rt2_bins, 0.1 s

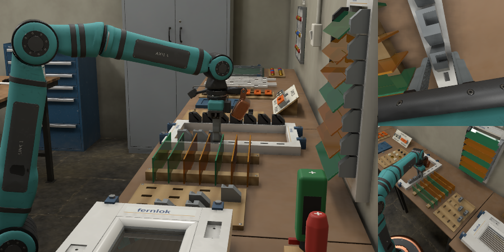R 706 117 54, 0 0 -100, 30 95 0, 38. Base. Camera 393 -1343 483, 14 96 -26, 99 -15 -1

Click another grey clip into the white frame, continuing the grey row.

0 128 127 138 128 128 128 167 128 128 128
